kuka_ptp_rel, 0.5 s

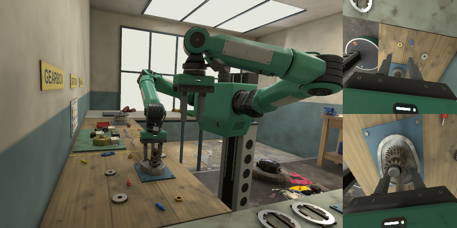R joints 106 -3 -118 82 -69 65 -3, 554 117 56, 0 -1 -100, 99 -17 0, 50. L joints 123 61 -108 94 -73 100 -67, 572 419 283, -1 0 -100, 99 -15 -1, 40. Torso joints 553. Base. Camera 900 876 360, -49 -86 -12, -87 49 5

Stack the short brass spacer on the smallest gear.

R: PTP_REL {A1 3.09, A2 1.08, A3 2.55, A4 0.57, A5 2.18, A6 3.18, A7 -0.64}
L: PTP_REL {A1 -2.88, A2 0.63, A3 -1.11, A4 3.32, A5 -1.62, A6 -4.43, A7 2.37}
